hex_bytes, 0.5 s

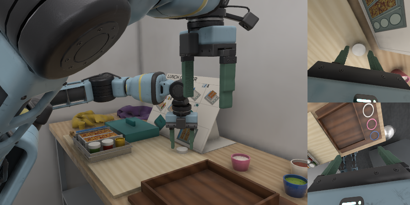R 93 85 464, 0 100 0, 39 0 -92, 110. L 93 342 871, 0 100 2, 98 0 -19, 56. Base. Camera 380, -1 20 98, 100 3 0

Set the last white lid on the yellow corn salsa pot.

8008008008008008000008168008657F47F77FF7C9800800800
